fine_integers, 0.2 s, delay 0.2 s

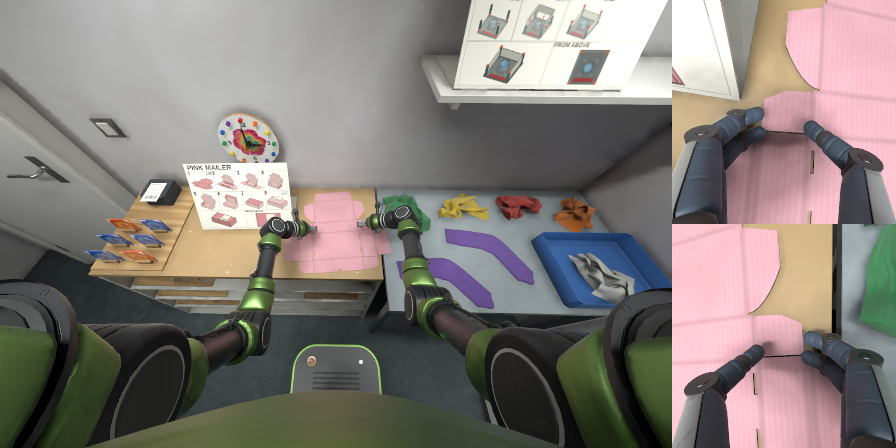R 666 -138 824, 42 19 -89, 10 -98 -16, 42, tips 0 -31 145, 12 30 147, -12 27 145. L 637 151 823, 49 -4 -87, 9 -99 9, 42, tips 0 31 146, 12 -30 147, -12 -27 145. Base. Camera 104 1 1687, 55 1 -83, 1 -100 0
66585,-13805,82447,-28913,-946,-6500,4158,0,-3051,14529,1152,2968,14670,-1152,2668,14518,63714,15129,82329,29733,1731,7695,4220,0,3069,14555,1151,-2988,14674,-1151,-2735,14507,0,0,0

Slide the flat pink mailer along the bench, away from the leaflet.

58527,-14146,81811,-28970,70,-6367,4501,0,-3076,14534,1152,2963,14672,-1151,3358,14853,57531,14673,81685,29560,920,7357,4489,0,3096,14560,1151,-3019,14603,-1152,-3250,14815,-16,10,-3
